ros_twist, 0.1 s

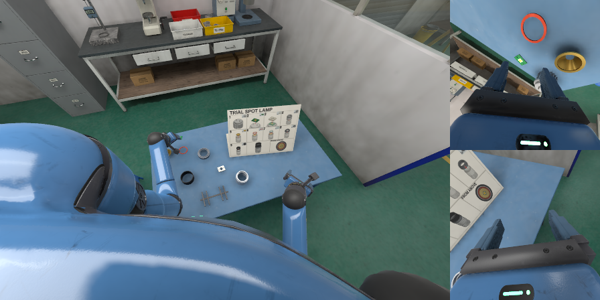R 453 -237 159, 70 -30 -64, -39 -92 0, 94. L 506 490 86, 53 14 -83, -71 61 -35, 66. Base. Camera 95 21 849, 50 16 -85, 31 -95 0

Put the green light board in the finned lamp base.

right_twist: {linear: {x: 0.000, y: 0.000, z: 0.000}, angular: {x: 0.00, y: 0.00, z: 0.00}}
right_gripper: {position: 0.094}
left_twist: {linear: {x: 0.044, y: 0.019, z: -0.019}, angular: {x: -0.90, y: -0.53, z: 1.36}}
left_gripper: {position: 0.066}
cmd_vel: {linear: {x: 0.000, y: 0.000}, angular: {z: 0.00}}
